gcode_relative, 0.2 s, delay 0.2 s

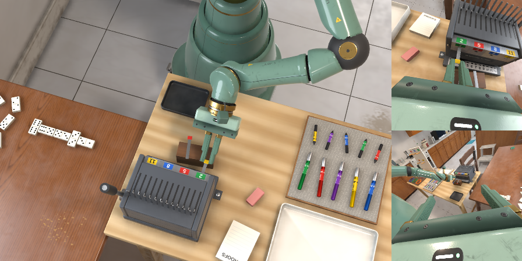R 379 -97 383, 27 90 -33, 95 -31 -9, 110. L 469 445 82, 65 43 -62, 55 -84 0, 11. Camera 785 836 1361, -24 -34 -91, -79 62 -2

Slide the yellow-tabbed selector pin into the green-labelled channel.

T2 G91 G1 X8.3 Y5.7 Z0.4 A0.0 B0.0 C0.0 S0.0
